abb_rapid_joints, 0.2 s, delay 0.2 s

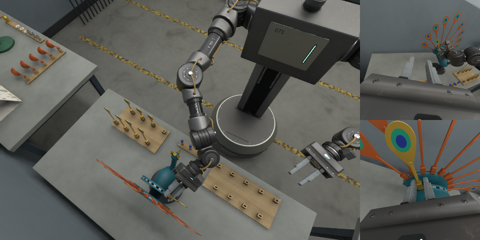R joints 82 9 -102 58 -21 -63 -100, 844 -157 221, 91 -30 -27, -6 -75 65, 18. L joints 97 58 -112 130 5 -43 -89, 596 192 346, 86 -46 -20, -47 -88 0, 30. Torso joints 692. Base. Camera 877 -59 1031, -36 -24 -90, -49 87 -4
T_ROB_R: MoveAbsJ [81.6,9.3,-101.8,57.6,-20.6,-62.9,-99.7], vmax, fine, tool0;
T_ROB_R: g_MoveTo 18.3;
T_ROB_L: MoveAbsJ [96.8,57.7,-111.6,130.1,5.2,-43.4,-88.9], vmax, fine, tool0;
T_ROB_L: g_MoveTo 30.5;
Set_torso [692.3];
Set_base [0.0,0.0,0.0];

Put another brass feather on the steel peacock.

T_ROB_R: MoveAbsJ [81.6,10.1,-101.0,60.3,-21.7,-64.8,-99.2], vmax, fine, tool0;
T_ROB_L: MoveAbsJ [96.9,57.7,-111.6,130.2,5.1,-43.4,-88.9], vmax, fine, tool0;
